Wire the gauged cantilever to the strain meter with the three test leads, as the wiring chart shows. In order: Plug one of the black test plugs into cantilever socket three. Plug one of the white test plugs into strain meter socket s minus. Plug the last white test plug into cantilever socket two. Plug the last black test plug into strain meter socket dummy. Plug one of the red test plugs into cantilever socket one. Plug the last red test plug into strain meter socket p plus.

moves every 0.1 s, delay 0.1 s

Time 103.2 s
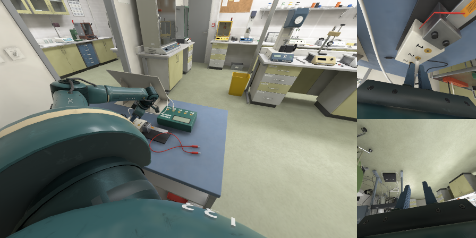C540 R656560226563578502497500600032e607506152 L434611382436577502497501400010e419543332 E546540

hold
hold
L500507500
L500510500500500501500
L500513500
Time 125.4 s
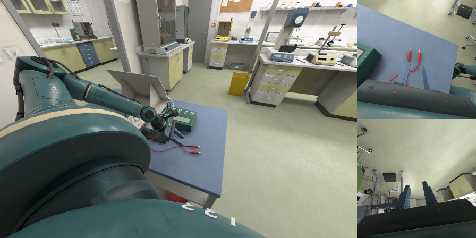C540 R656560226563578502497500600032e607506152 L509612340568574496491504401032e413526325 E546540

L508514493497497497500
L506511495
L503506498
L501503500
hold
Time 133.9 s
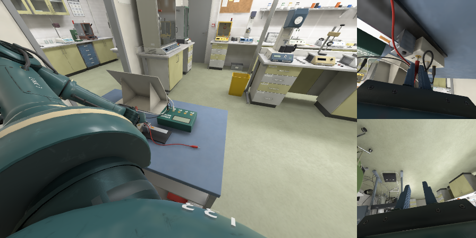C540 R656560226563578502497500600032e607506152 L444611378483570569403500476010e408517318 E546540

hold
L500503500
L500497500
L499492500
L500491499
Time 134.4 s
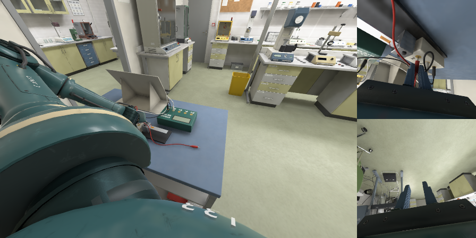C540 R656560225563578501497500600032e607506151 L444610377484572568403500477010e408516316 E546540

L501495499
hold
hold
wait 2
L500501500
L500503501
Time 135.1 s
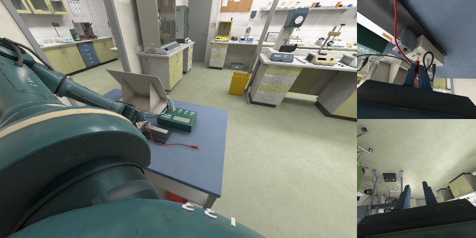C540 R656560226563578502497500600032e607506152 L444608377484572568403500477010e408514315 E546540

L500505501
L500506501
L500506500
L500506500
L499507500
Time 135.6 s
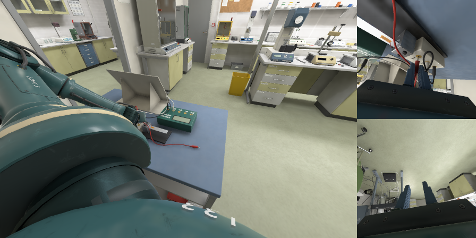C540 R656560226563578502497500600032e607506152 L444611378484572568403500477010e408516317 E546540

L499509500
L500508501
hold
hold
L500506500
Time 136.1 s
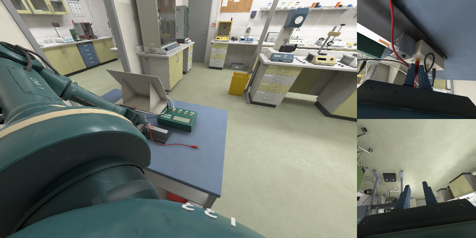C540 R656560226563578502497500600032e607506152 L444612378484571568403500476010e408517318 E546540

L500510500
L500513500500500500500
L500515500500500500500
L500514500
L500515500498501499500
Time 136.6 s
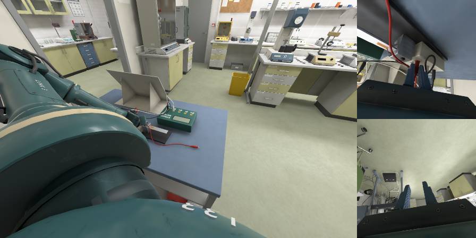C540 R656560226563578502497500600032e607506152 L444614378483569570403500476010e408520319 E546540

hold
L500514500
L500510500
L500506500495500499500
L500505500
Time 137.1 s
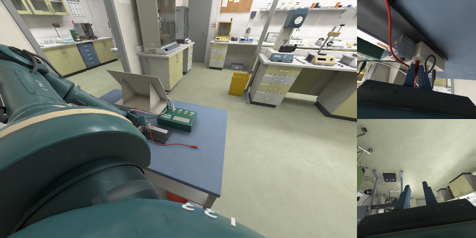C540 R656560226563578502497500600032e607506152 L444614378484569571403501477010e408520319 E546540

hold
hold
L500502499
L500499499497500499500
hold
L500498499
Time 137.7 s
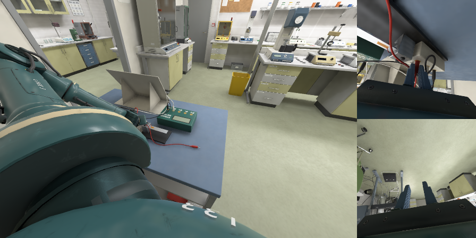C540 R656560225563578501497500600032e607506151 L444614377484571569403501477010e408518318 E546540

hold
hold
L500498499500500500518
hold
hold
hold
